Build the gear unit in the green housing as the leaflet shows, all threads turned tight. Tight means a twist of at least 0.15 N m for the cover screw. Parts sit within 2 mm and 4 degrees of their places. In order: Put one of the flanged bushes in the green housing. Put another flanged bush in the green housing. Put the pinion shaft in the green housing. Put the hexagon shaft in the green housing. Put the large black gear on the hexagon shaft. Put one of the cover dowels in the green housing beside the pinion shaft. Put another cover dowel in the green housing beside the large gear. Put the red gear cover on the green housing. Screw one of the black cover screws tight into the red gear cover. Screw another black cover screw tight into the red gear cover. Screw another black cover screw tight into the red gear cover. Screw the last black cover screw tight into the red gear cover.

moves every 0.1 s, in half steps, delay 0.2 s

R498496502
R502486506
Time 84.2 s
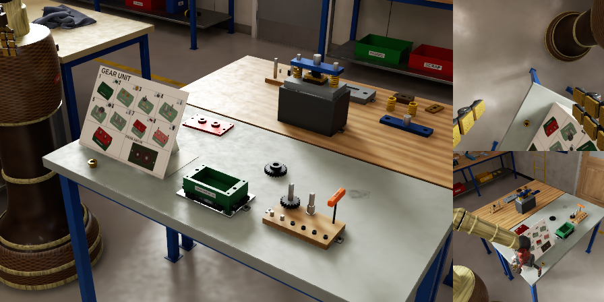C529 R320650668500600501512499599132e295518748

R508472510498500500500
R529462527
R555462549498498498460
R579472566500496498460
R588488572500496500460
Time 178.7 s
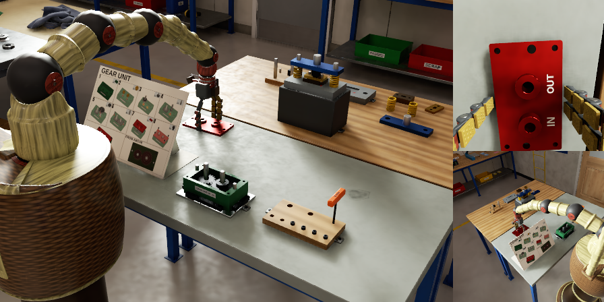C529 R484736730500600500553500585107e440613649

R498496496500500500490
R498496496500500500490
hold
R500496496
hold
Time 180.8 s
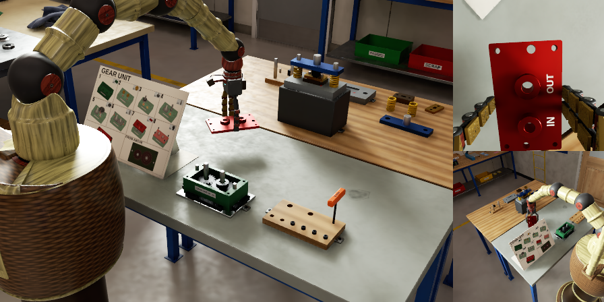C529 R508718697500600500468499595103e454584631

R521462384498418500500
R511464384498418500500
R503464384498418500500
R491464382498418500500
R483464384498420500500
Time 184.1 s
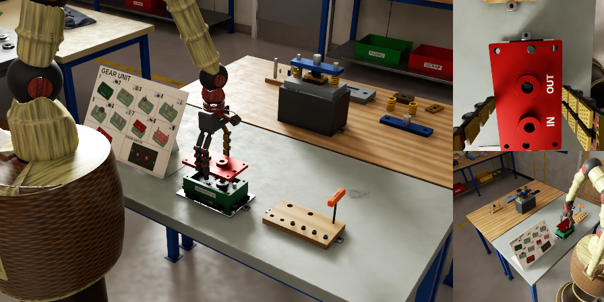C529 R493706609500600500441500420103e449544585

R498514498
R496518498
R498518498
R498518500
R498516500
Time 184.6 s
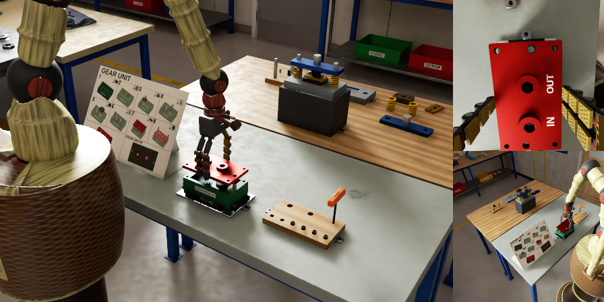C529 R493711609500600500441500420103e451547586

R496514500
R496516500
R498516500
R498512500
R498504500
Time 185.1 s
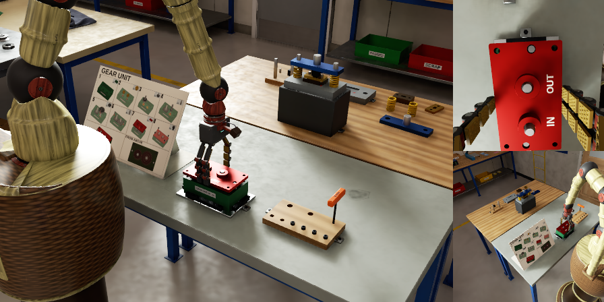C529 R493716609500600500441500420103e454551588

hold
hold
hold
R498500500502500498514
hold
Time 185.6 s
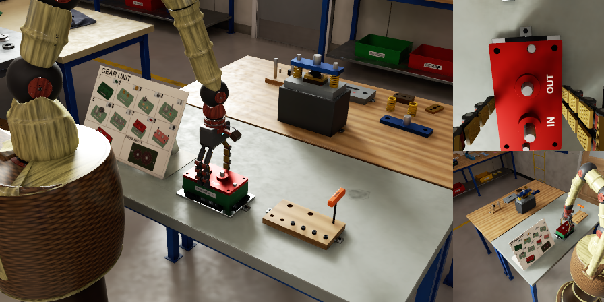C529 R493719609499600500441499420103e455553589

hold
hold
R496498498500500500500
hold
R496486498
R498468500
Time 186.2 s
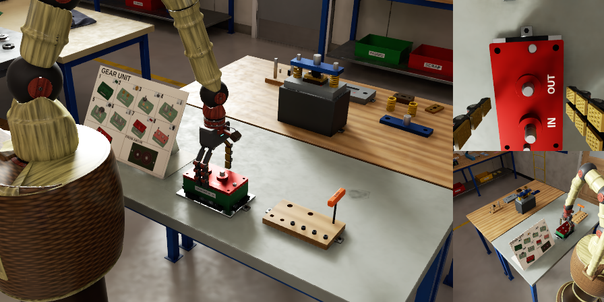C529 R493719609500600500441500420118e455553588

R504442494
R514420486
R537422469
R565444449
R586478434500500500460
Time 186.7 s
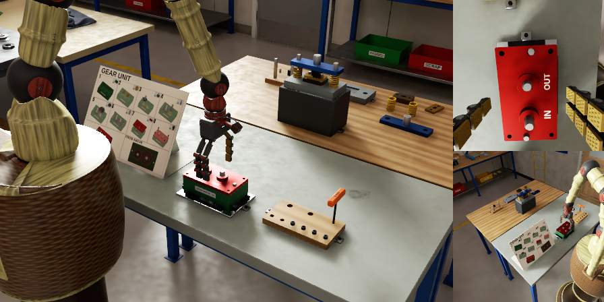C529 R494710608500600500441500420118e451546585

R596502428500500500460
R594520426498500500460
R592528428498500500500
R588532430498500498460
R588534430498500498460
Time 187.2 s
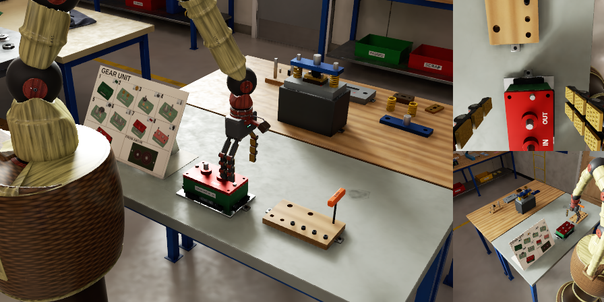C529 R514705593499600501441500419112e459547575

R588538430498500498460
R588542432498500498460
R579544438500500496460
R569544446500500496460
R549540459498500496460
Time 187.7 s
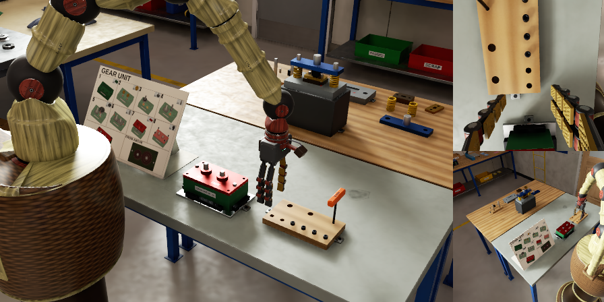C529 R537714576499600500441499419071e474561565

R529532475498500498467
R512520490
R504510496
R498504498
hold
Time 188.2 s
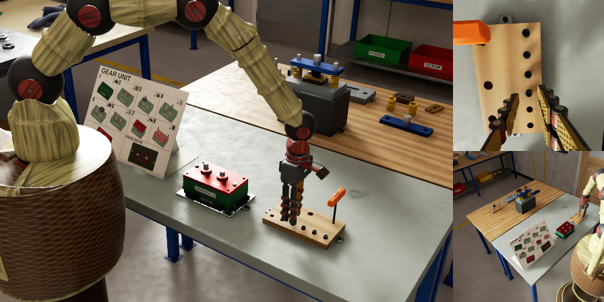C529 R549724567499600500441500419027e482573561

R498498500
hold
hold
R496506500
R496514500
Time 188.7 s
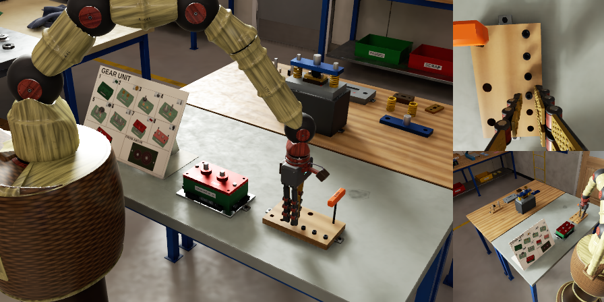C529 R549725567500600500441500419021e482574561

R496518500
R498510500
R496504500
R496500500
R496498500
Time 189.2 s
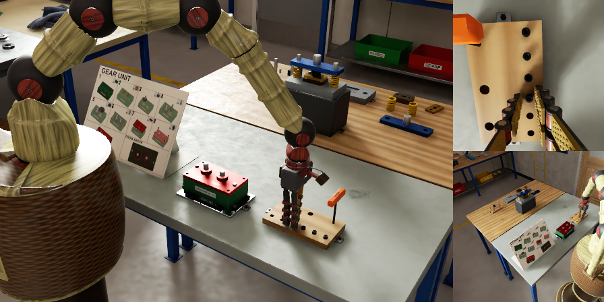C529 R549729567500600500441500419021e484577561

R498498500500500500479
hold
hold
R498498500500500498500
hold
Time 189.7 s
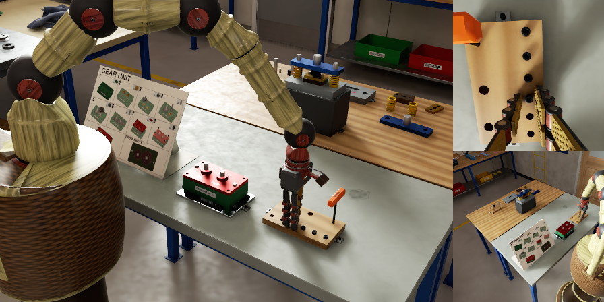C529 R549729567499600500441500419021e484577561

hold
R496496500
hold
hold
hold
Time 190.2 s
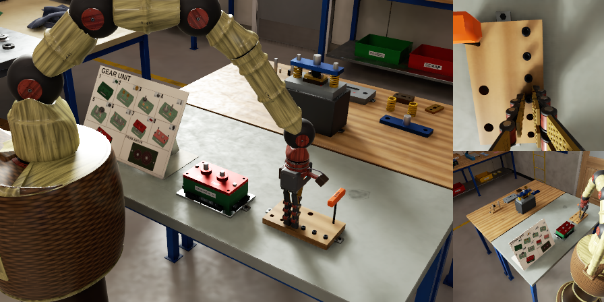C529 R549729567500600500441500419011e484577561

R498492500
R498478500
R496458500
R486434506500496500500
R472418515500490500500
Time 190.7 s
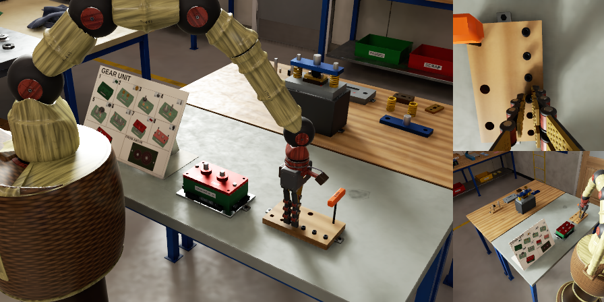C529 R549727567500600500441500419010e483576561

R445422531500482500500
R421436544500474502500
R405456554500468502500
R403464556500466502500
R399474558500464502500
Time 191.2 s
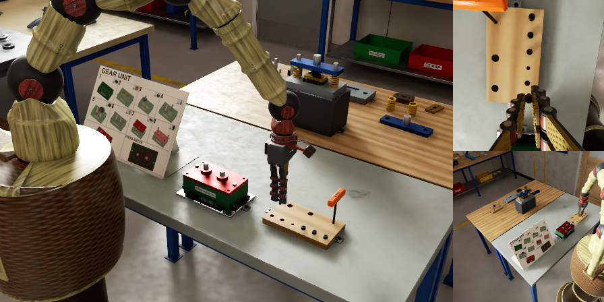C529 R538710573501600500453500412010e473560563

R399478558500464502500
R397482558500464502500
R397482558500464502500
R397482558500464502500
R399482560502464502500
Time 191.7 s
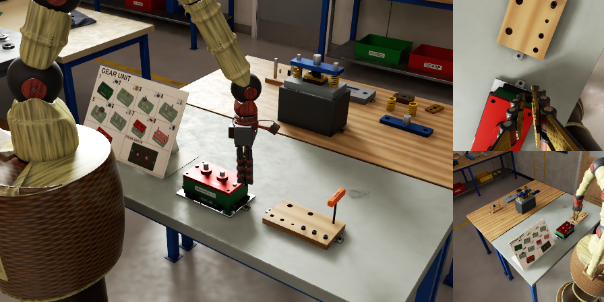C529 R513705588501600500482500402010e459547571

R397486560502464502500
R397492558502464502500
R399498558500464502500
R401504556500466502500
R413516550502470502500
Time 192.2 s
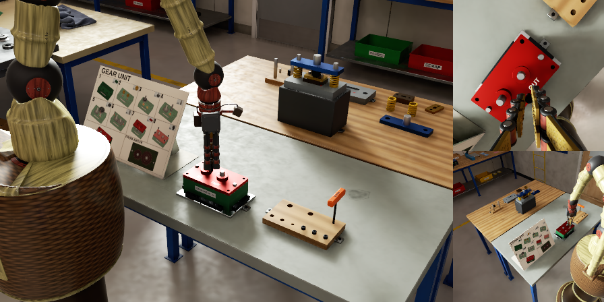C529 R488702602501600500513500401010e446540580

R429528540502476502500
R457530523502484502500
R480524510
R494514502
R496510498
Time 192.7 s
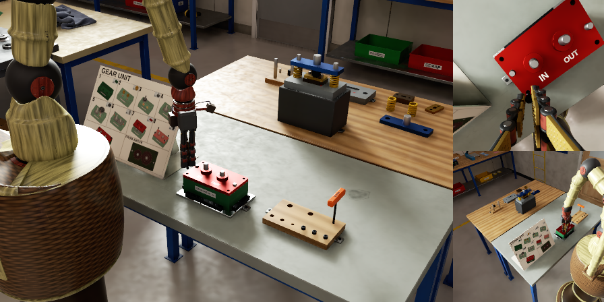C529 R471707612500600500533499406010e439540589

hold
R498500498
hold
hold
hold
hold
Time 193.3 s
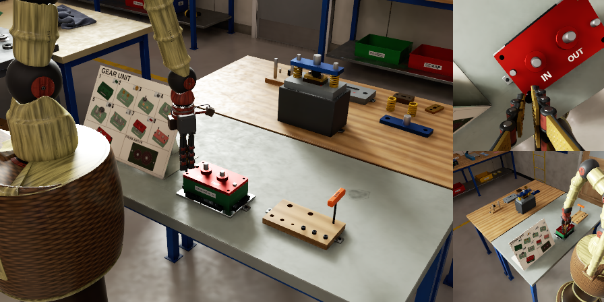C529 R470710612500600500533500406010e440542590

R500498498
hold
hold
R500496498
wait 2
R498500498
R500504498
R500506498
R500508498
R498510498
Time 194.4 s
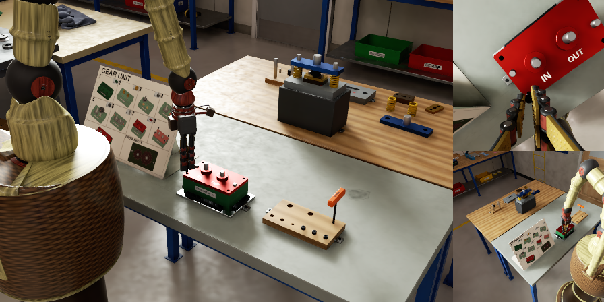C529 R471710612500600500533500406010e440543590

R498512498
R498510498
hold
hold
R500498500500548500500
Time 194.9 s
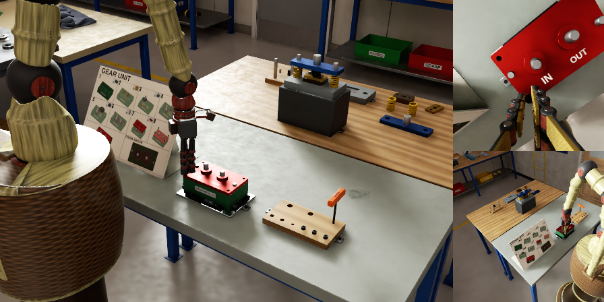C529 R471714612500600500533500406010e442545591

R500498498500596500500
R500498498502624500500
R500498498502626500500
R500498498502628500500
R498498498500628500500
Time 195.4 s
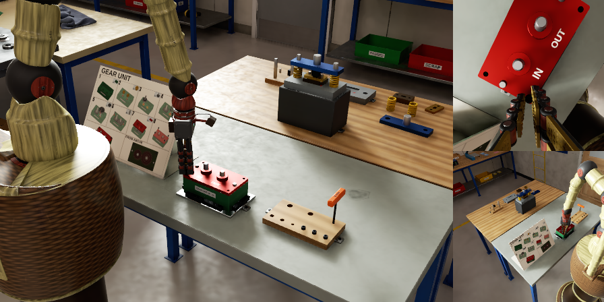C529 R471714612500600500481500402010e442545591

R498498498502628500500
R498498498502626500500
R498498498502626500500
R498498498500626500500
R498498498502628500500
